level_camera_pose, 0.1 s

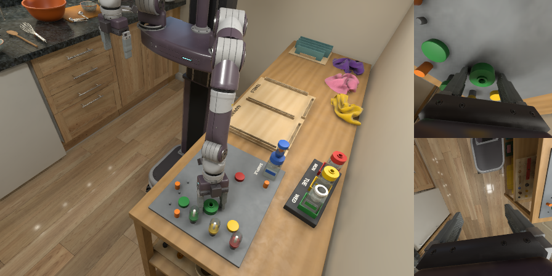R -293 445 898, 0 100 0, 85 0 -52, 94. L 93 753 444, 7 96 -27, 97 0 23, 68. Base. Camera 1641, 7 69 72, 99 -10 0
R427611474500600500585500448094 L523688361507596473597500523068 B500500500

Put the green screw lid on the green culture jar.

L523688361507596473597500523046
